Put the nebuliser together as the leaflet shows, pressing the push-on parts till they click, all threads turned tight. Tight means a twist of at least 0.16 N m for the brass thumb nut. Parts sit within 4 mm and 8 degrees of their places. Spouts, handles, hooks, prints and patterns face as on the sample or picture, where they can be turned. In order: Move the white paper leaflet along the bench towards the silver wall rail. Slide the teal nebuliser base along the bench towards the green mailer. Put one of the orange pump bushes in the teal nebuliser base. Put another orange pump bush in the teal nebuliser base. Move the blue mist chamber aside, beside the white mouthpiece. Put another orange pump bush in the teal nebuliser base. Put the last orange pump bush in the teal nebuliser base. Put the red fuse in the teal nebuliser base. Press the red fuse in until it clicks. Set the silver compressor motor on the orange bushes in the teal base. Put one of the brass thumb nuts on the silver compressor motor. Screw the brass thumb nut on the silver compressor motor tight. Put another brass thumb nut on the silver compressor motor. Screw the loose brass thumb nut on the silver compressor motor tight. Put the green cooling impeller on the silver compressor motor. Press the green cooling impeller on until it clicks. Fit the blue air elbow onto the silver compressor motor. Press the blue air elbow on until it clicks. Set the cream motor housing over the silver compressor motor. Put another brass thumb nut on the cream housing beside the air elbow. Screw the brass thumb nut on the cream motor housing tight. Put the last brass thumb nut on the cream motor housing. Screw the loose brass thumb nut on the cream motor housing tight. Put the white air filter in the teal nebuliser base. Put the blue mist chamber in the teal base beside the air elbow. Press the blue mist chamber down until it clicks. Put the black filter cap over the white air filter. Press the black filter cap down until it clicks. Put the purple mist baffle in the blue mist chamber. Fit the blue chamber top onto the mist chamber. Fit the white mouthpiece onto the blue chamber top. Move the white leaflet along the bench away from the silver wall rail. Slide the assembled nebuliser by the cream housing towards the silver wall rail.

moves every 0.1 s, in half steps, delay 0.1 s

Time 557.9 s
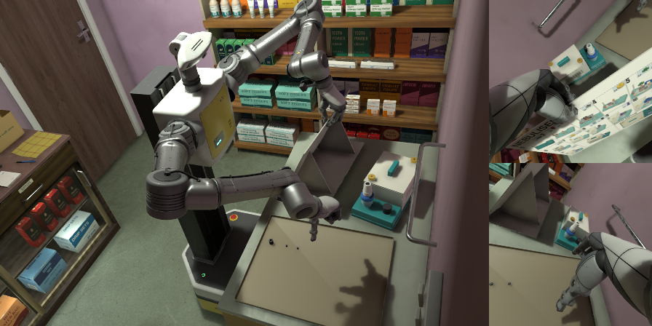C541 R521751451500600500576500565073t509490633i517611635m507547581r489543572e424666420 L541730554476595519419470550000t517457633i527444635m507444635r489454560e538663647

L517510489t494471485
L511508494t497474488i495514494m499512493
L506504498t497488495i498506497m499506497
Lt500500501i501500500m499500500
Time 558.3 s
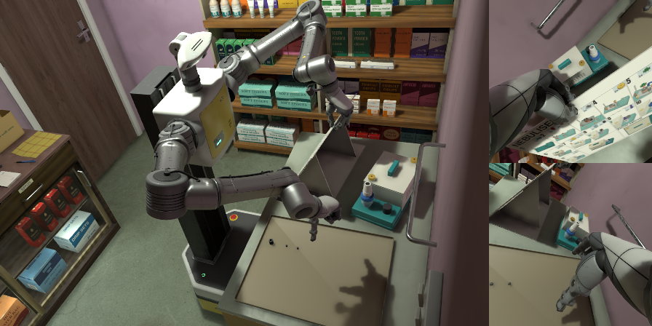C541 R521751451500600500576500565073t509490633i517611635m507547581r489543572e424666420 L546732551477595519419470550000t517457633i526444635m508444635r489454560e540664645

Lt500501500i501499500m499499500
L500502504i501499500m500499500
Lt500499499i500498500m500498500
Lt500500499i500497500m500497500
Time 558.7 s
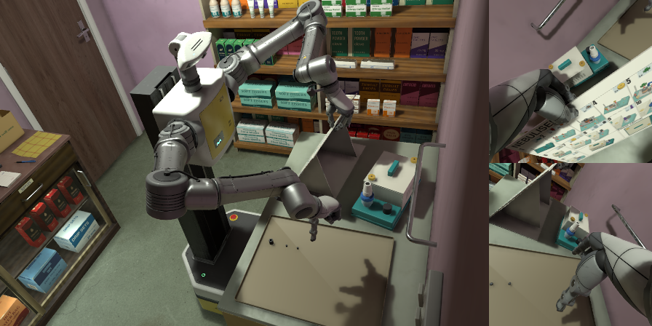C541 R521751451500600500576500565073t509490633i517611635m507547581r489543572e424667420 L546733551477595519419470551001t517460634i527443635m507443635r489454560e540665644

L497498503t499504500i500493500m500493500r500501502
Lt498510500i500490500m500490500r500501505
Lt498513500i499488500m500489500r500502508
Lt498512500i499488500m500489500r500502507
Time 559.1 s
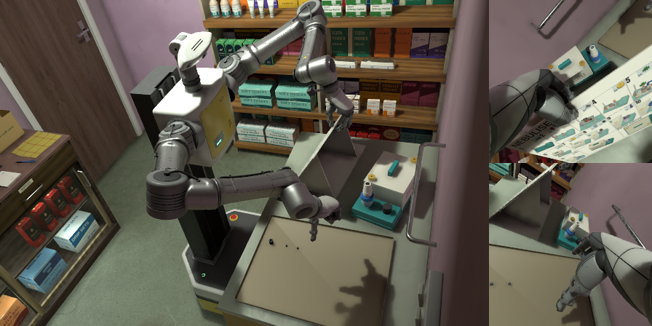C541 R521751451500600500576500565073t509490633i517611635m507547581r489543572e424667420 L546733551477595519419470550008t517462633i527438635m507438635r489454561e540665644

Lt498511500i499489500m500489500r500501505
Lt499506500r500501503
Li500496500r500500502
Lt500500501r500500502
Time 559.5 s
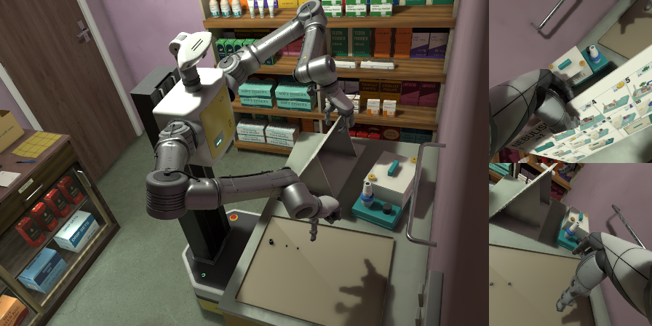C541 R521751451500600500576500565073t509490633i517611635m507547581r489543572e424667420 L546733551477595519419470550037t514477633i526423635m507424635r489456569e540665645

L500490500
L502476499
L504460499
L504448499
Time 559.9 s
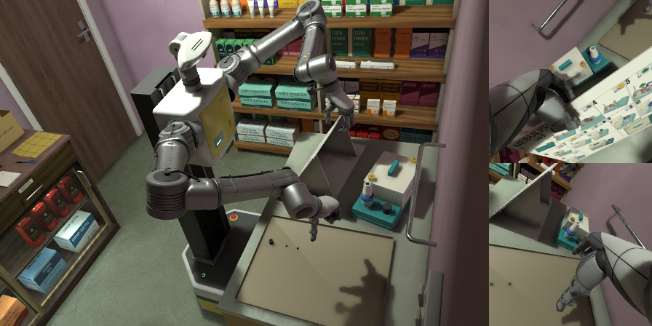C541 R521751451500600500576500565073t509490633i517611635m507547581r489543572e424667420 L546731551477595519419470551040t514478634i526421635m507421635r489456571e540664644

L504442499
L502438499m500499500
L497450514t499504499i500496500m500496500
L490466531t499507499i500493500m500492500
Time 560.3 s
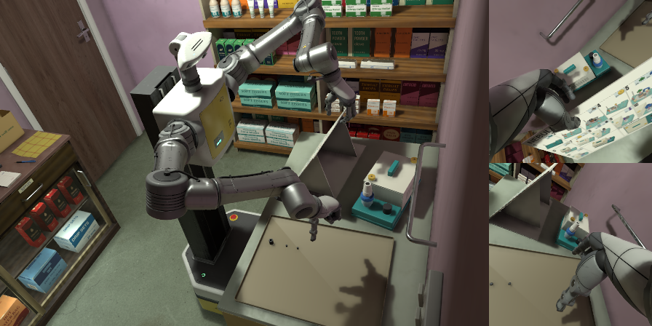C541 R521751451500600500576500565073t509490633i517611635m507547581r489543572e424667420 L548720550477595519419470550040t514478634i526421635m507421635r489456571e538659644

L487476550t498510499i500490500m500490500e479488542
L483474558t498511500i500489500m500489500e474486550
L481468563t498511500i500489500m500489500e469488554
L479466565t498511500i500489500m500489500e466490557
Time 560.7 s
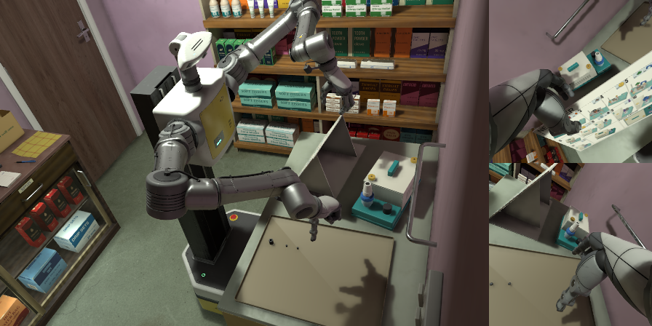C541 R521751451500600500576500565073t509490633i517611635m507547581r489543572e424666420 L546714557477596519419471550057t513486633i526413635m507412635r489456571e533656653

L481462563t498511500i500489500m500489500
L481462558t498511500i500489500m500489500
L483462551t498511500i500489500m500489500
L486460544t499509499i500495500m500491500
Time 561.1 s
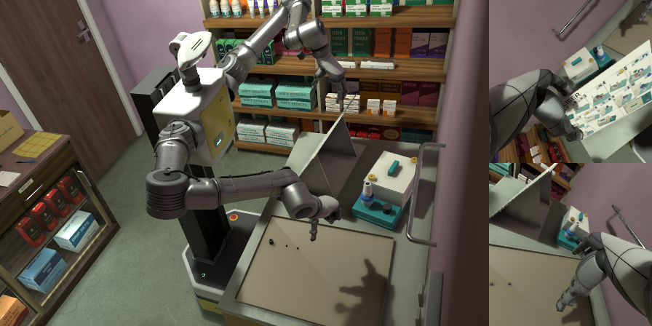C541 R521751452500600500576500565073t509490633i517611635m507547581r489543572e424667420 L542707571477596518419471551089t510501634i526396635m507396635r489456571e525654665

L489460534i500496499
L492462524
L495464515
L496470508i500499500
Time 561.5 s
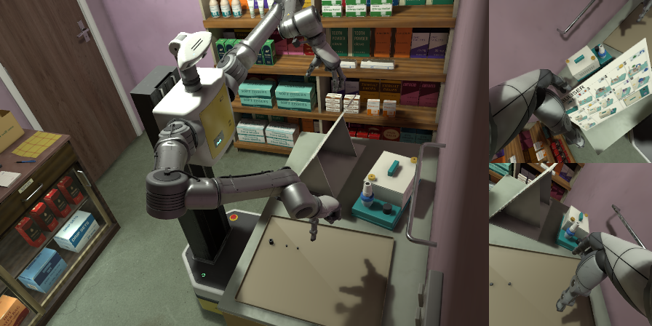C541 R521751452500600500576500565073t509490633i517611635m507547581r489543572e424667420 L539699578477596518419471550104t509510633i526389635m507387635r489456571e520652671

L498480505
L497490503
hold
hold
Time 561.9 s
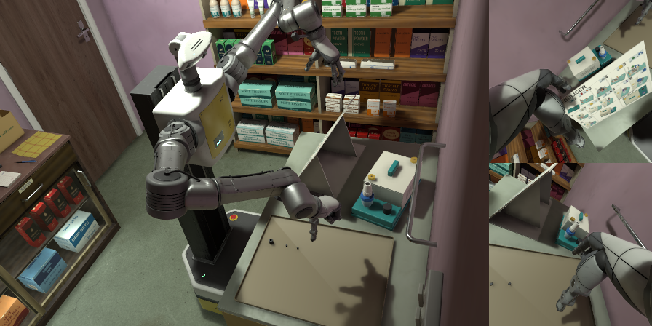C541 R521751452500600500576500565073t509490633i517611635m507547581r489543572e424667420 L539695579477595519419470550104t509510633i526388635m507387635r489456571e519651671

hold
hold
hold
hold
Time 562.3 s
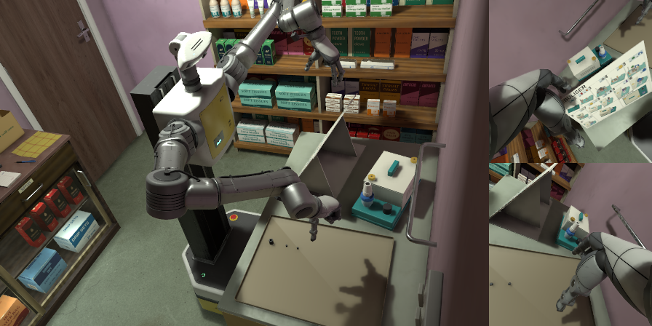C541 R521751452500600500576500565073t509490633i517611635m507547581r489543572e424667420 L539695579477595519419470550104t509510633i526388635m507387635r489456571e519651671

hold
hold
hold
hold
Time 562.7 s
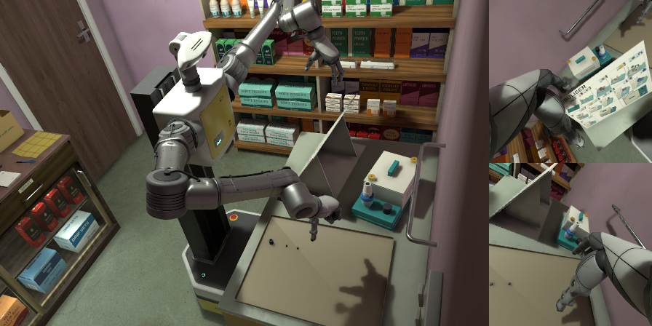C541 R521751452500600500576500565073t509490633i517611635m507547581r489543572e424667420 L539695579477595519419470550104t509510633i526388635m507387635r489456571e519651671

done
